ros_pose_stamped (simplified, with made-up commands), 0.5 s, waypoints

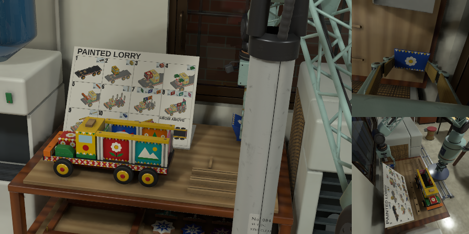R 990 215 50, 0 0 -100, 100 0 0, 103. Camera -606 243 756, 91 12 -40, 15 -99 4
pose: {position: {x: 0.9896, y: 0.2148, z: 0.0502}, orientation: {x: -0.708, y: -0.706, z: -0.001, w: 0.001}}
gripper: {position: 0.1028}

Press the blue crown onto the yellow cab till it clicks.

pose: {position: {x: 0.9413, y: 0.2577, z: 0.1115}, orientation: {x: -0.708, y: -0.706, z: -0.001, w: 0.001}}
gripper: {position: 0.0950}
